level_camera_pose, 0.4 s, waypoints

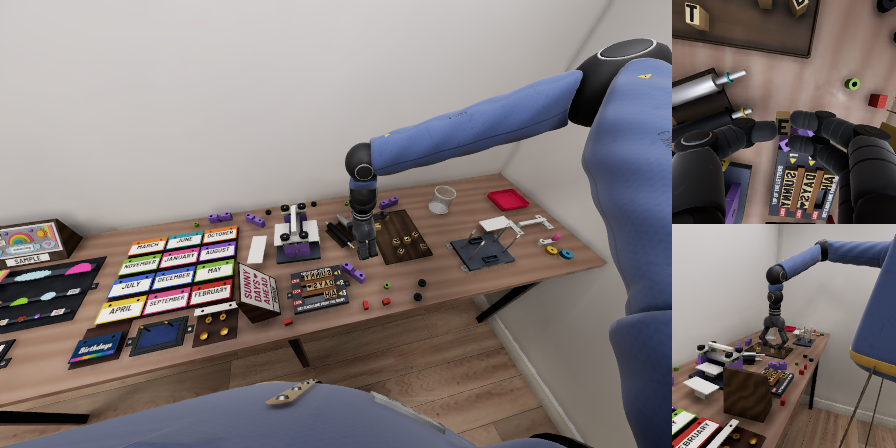R 90 658 471, 7 100 2, 30 -1 -95, 12, tips 0 -19 158, 15 15 160, -15 15 160. Base. Camera 756, 0 75 67, 100 0 0
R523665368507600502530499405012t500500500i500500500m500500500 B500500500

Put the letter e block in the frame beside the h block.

R510665355510599502475504403000t500502499i500497499m500497499
